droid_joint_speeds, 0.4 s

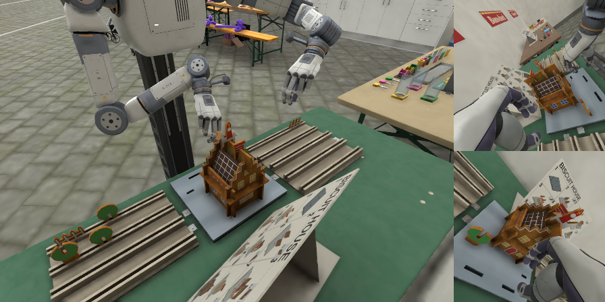R joints 12 11 -70 120 -29 -114 58, 334 -28 154, 1 -27 -96, 99 -11 4, 31, tips 15 24 125, 24 70 125, 7 70 125, -10 41 66, -22 39 60. L joints 42 64 -52 108 106 -52 -50, 477 199 273, 6 -22 -97, -26 94 -23, 31, tips 15 -24 124, 24 -70 125, 7 -70 125, -10 -40 66, -21 -39 60. Torso joints 840. Base. Camera 914 -356 618, -64 44 -63, 59 81 -4

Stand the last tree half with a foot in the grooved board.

[-0.65, 0.64, 0.55, 0.56, 0.02, 0.54, -0.19, 0.67, 0.000, 0.000, 0.000, 0.000, 0.000, 0.000, 0.000, 0.000, 0.000, 0.000, 0.000, 0.000, 0.000, 0.000, 0.000, 0.01, -0.01, -0.01, -0.01, -0.01, 0.00, 0.00, 0.67, 0.000, 0.000, 0.000, 0.000, 0.000, 0.000, 0.000, 0.000, 0.000, 0.000, 0.000, 0.000, 0.000, 0.000, 0.000, 0.001, 0.000, 0.000, 0.000]
